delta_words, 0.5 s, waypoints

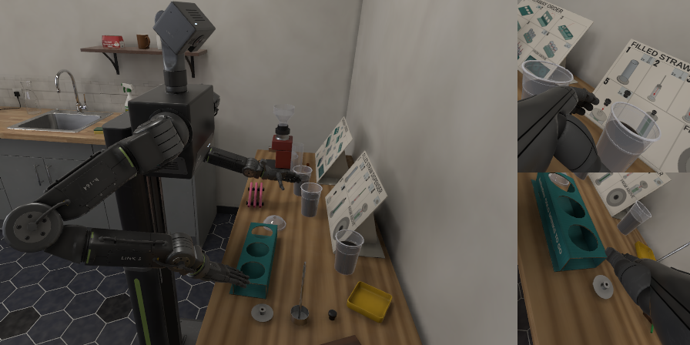R -102 684 665, -3 100 0, 87 3 48, 26, tips 46 87 63, 23 121 81, 3 130 84, -15 122 81, -33 103 71. L 165 673 1281, 66 41 -63, -70 5 -71, 81, tips 13 20 98, 18 -99 98, 3 -100 99, -10 -100 96, -23 -97 79. Base. Camera 808, 1 43 90, 100 -2 0

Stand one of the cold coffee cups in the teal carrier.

R right 0t500500500i500500500m500500501r500501499l500500501 L right 23 away 19 tipnear 4 ccw 4t500500500i500499500m500500499r500500501l500500500 B500500500
